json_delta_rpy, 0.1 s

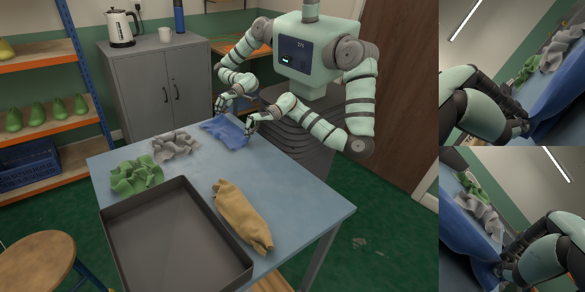R 419 -102 44, 58 0 -82, 81 10 58, 0, tips 14 28 105, 17 39 104, 6 40 104. L 419 102 44, 58 0 -81, -81 10 -58, 0, tips 13 -27 104, 17 -36 103, 3 -35 103. Base. Camera 912 711 576, -42 -68 -60, -85 53 -1

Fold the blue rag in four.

{"right": {"position": {"x": -8.3, "y": 0.1, "z": -5.0}, "rotation": {"roll": 0.1, "pitch": -2.0, "yaw": 0.0}}, "left": {"position": {"x": -9.1, "y": -0.1, "z": -5.0}, "rotation": {"roll": 0.0, "pitch": -2.0, "yaw": 0.0}}}
